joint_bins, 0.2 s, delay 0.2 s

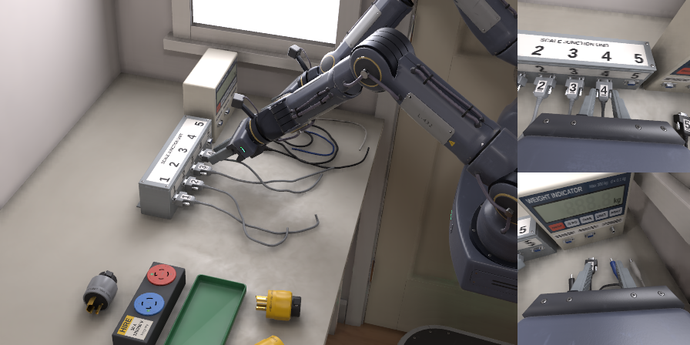R joints -4 53 -5 96 45 -25 133, 657 -200 75, 73 -11 -67, -15 -99 0, 44. L joints -25 74 -12 69 81 -23 111, 719 7 51, 75 3 -66, 5 -100 1, 28. Torso joints 534. Camera 185 1308 1058, 25 -76 -60, -94 -33 3

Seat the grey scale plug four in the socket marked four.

128 128 128 128 128 128 128 102 129 129 128 127 129 128 127 103 128
